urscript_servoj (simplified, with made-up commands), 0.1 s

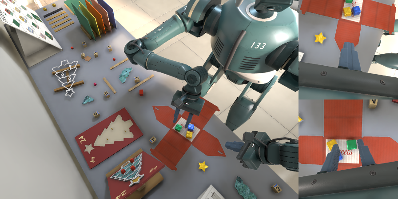R joints 75 22 -76 121 -126 98 74, 415 -7 66, 45 13 -88, 29 -96 1, 39. L joints 73 71 -67 119 -67 69 -42, 391 184 112, 5 -62 -79, -100 -6 -1, 0. Torso joints 279. Base. Camera 713 161 816, -33 -38 -86, -69 73 -6
right: servoj([1.3007, 0.3786, -1.3301, 2.1139, -2.2025, 1.7139, 1.2924])
right: rq_move(166)
left: servoj([1.2769, 1.2384, -1.1611, 2.0823, -1.1637, 1.2111, -0.7299])
left: rq_move(255)
set_torso([0.279])
set_base([0.000, 0.000, 0.0000])

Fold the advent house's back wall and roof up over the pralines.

right: servoj([1.3334, 0.3615, -1.2988, 2.0241, -2.1010, 1.6365, 1.0662])
right: rq_move(73)
left: rq_move(250)
set_base([0.000, 0.000, -0.0001])
